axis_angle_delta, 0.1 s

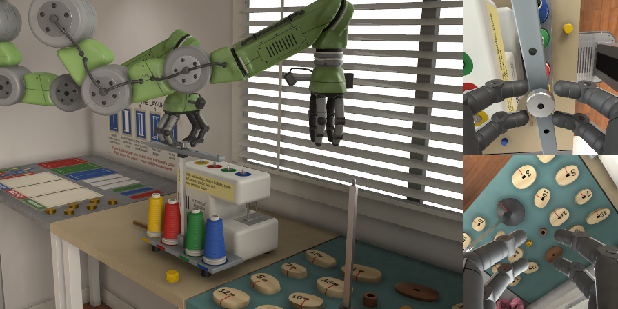R 464 -587 391, 0 0 -100, 66 75 0, 30, tips 19 -23 147, 18 23 146, -18 23 146, -18 -23 146. L 402 -182 314, 0 0 -100, -100 9 0, 24, tips 19 20 131, 18 -20 130, -18 -20 131, -18 20 130. Base. Camera -457 -1275 606, 67 71 -22, 73 -69 1

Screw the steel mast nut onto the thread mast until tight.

right position: 0.0 0.0 0.0; rotation: -0.46 0.89 0.03 0.1; gripper: 3.0; index: 0.0 0.0 0.0; middle: 0.0 0.0 0.0; ring: 0.0 0.0 0.0
left position: 0.0 0.0 0.0; rotation: -0.04 -0.01 -1.00 0.3; gripper: 2.2; thumb: 0.0 -0.2 0.0; index: 0.0 0.3 0.0; middle: 0.0 0.3 0.0; ring: 0.0 -0.3 0.0
base: 0.0 0.0 0.0
